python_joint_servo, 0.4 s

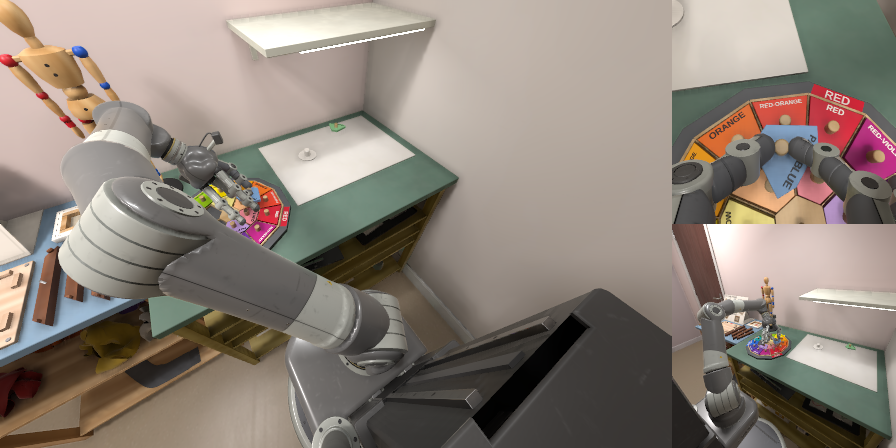R joints -60 41 -57 80 -38 111 163, 567 91 90, -16 -60 -78, -97 23 3, 11, tips 0 -20 176, 30 110 168, 0 14 178, -30 110 168. Torso joints 514. Base. Camera 4 118 555, 52 -32 -79, -52 -85 0
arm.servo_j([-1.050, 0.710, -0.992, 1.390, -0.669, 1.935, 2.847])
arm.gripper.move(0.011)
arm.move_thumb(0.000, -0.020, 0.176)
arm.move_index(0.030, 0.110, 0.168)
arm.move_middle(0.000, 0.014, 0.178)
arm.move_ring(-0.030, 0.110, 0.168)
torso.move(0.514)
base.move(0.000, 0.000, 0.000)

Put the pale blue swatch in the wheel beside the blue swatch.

arm.servo_j([-1.020, 0.841, -0.951, 1.149, -0.776, 2.409, 2.829])
arm.gripper.move(0.000)
arm.move_thumb(0.000, -0.017, 0.175)
arm.move_middle(0.000, 0.008, 0.176)
